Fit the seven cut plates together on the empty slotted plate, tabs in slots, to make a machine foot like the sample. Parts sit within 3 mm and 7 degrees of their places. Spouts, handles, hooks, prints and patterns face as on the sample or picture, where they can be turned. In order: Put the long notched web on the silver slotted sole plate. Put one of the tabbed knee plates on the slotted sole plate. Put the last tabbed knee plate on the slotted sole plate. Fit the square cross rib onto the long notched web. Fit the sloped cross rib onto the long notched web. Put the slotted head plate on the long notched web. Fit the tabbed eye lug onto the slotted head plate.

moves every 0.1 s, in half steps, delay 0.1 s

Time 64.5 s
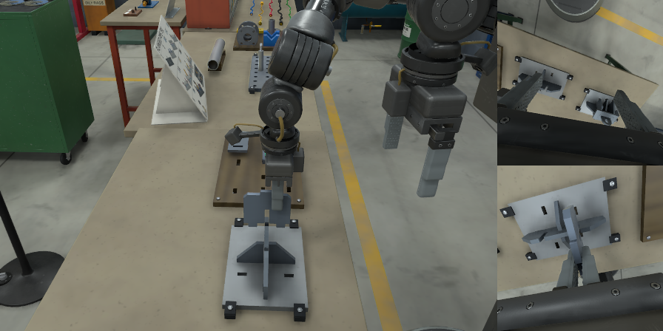C533 R513630412500600500506500600008e542534461 L553582371500600500508500400110e586480325

R502520500500498502500
R502522500
R502522500500500500500
R500522500
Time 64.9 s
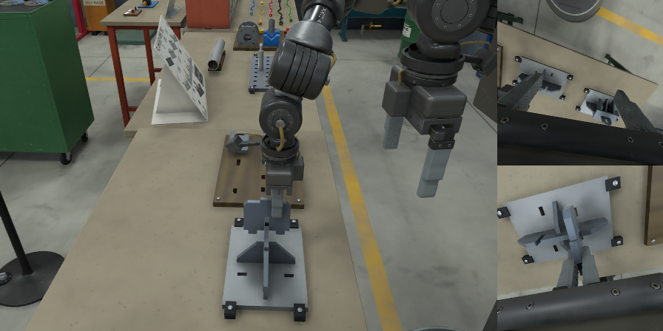C533 R514635412500600500505500600008e541537461 L553582371500600500508500400110e586480325

R500524498
R500522498
R502522500
R502522502
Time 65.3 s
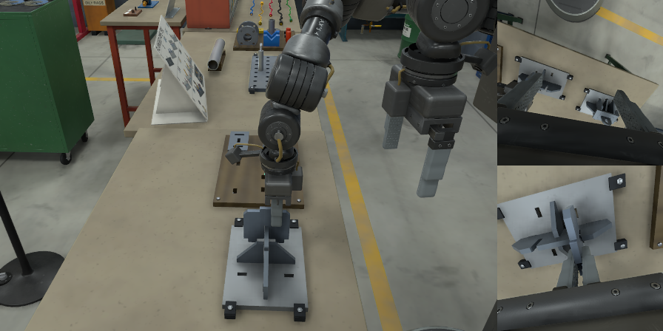C533 R513640412500600500506500600008e541541460 L553582371500600500508500400110e586480325

R500522500
R500520500
R500518500
R500516500
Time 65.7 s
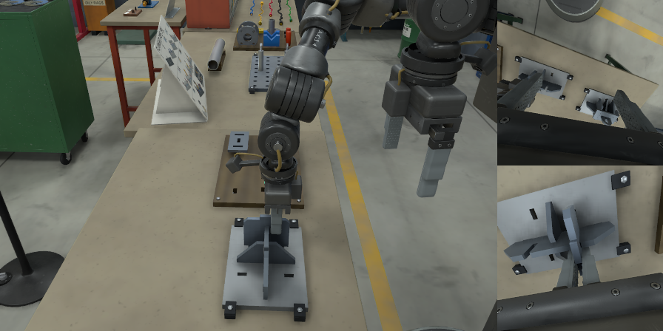C533 R514646412500600500506500600008e541545459 L553582371500600500508500400110e586480325

R502512500
R502510500
hold
R500500500
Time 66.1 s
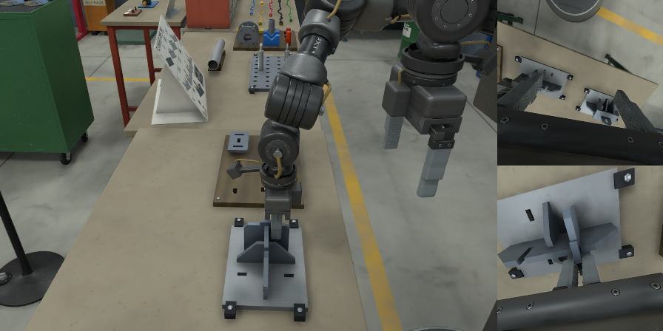C533 R513649412500600500506500600008e541548459 L553582371500600500508500400110e586480325

hold
hold
R500502500500500500518
hold
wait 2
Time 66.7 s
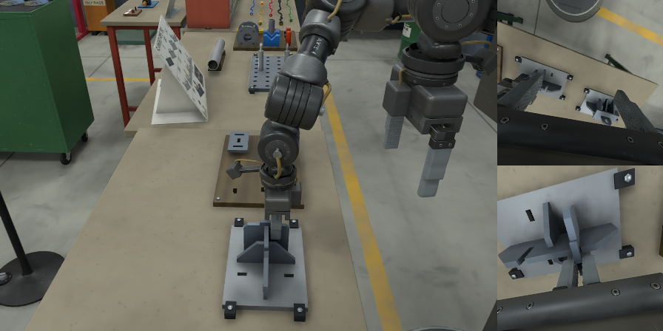C533 R514649412500600500506500600015e541548458 L554582371500600500508500400110e586480325

hold
hold
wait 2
R500486500
R500468500
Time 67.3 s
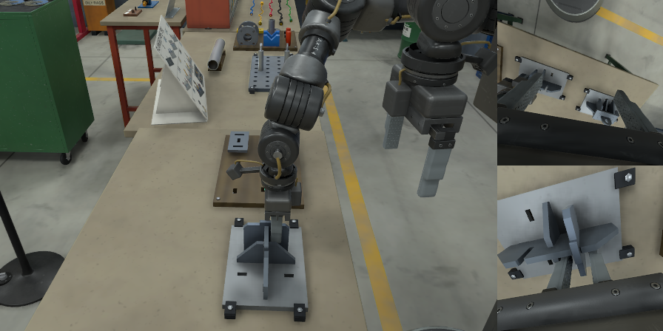C533 R514649412500600500506500600026e541548458 L554582371500600500508500400110e586480325

R501442504500504500500
R501424513500512500500e501444521
R499416539500524500500e501434549
R500424566500534500500
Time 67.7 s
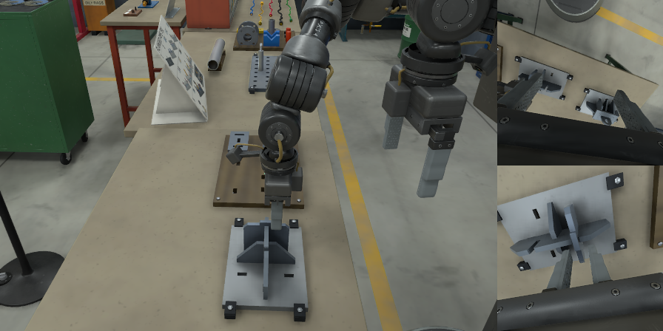C533 R513638413500600500510500600026e541540461 L553582371500600500508500400110e586480325

R499444594500546500500
R499462615500554498500
R498482625500558498500
R498494625500560500500
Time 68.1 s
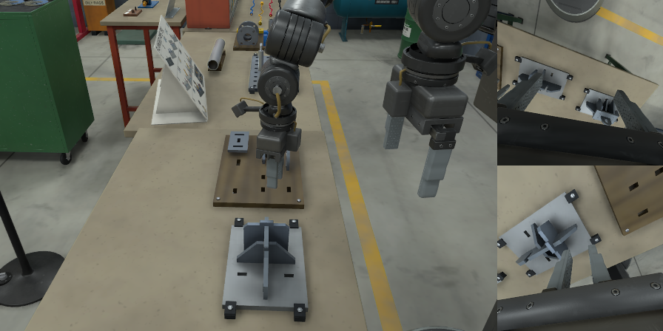C533 R513626431500600500539500592026e541531480 L554582371500600500508500400110e586480325

R499506623500560500500e518504611
R499510623500562498500
R499512623500562498500
R500514627500562500500
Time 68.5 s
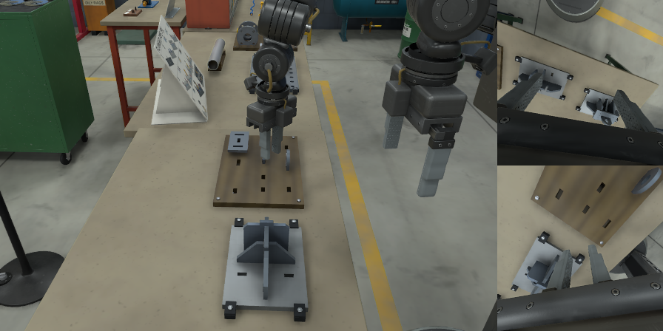C533 R513626457500600500575500566026e544532504 L554582371500600500508500400110e586480325

R498516625500560500500
R499516623500558500500e537514580
R499516621502556500500
R499518613502552500500
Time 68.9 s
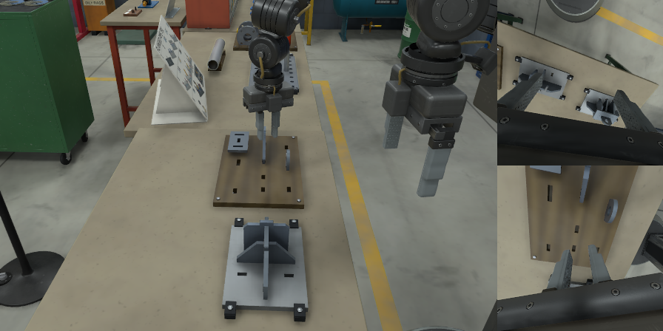C533 R512629483500600499596500528026e551536524 L554582371500600500508500400110e586480325

R499522596500542500500
R499522578500530500500
R499522549500516500500
R501520525502506500500
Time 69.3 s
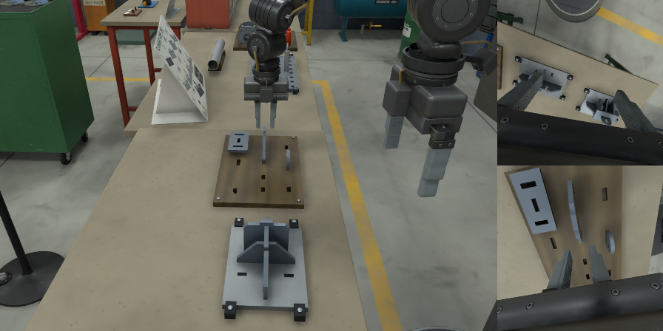C533 R512633503500600499600500497026e558540535 L554582371500600500508500400110e586480325

R498512508502502500500
hold
hold
hold
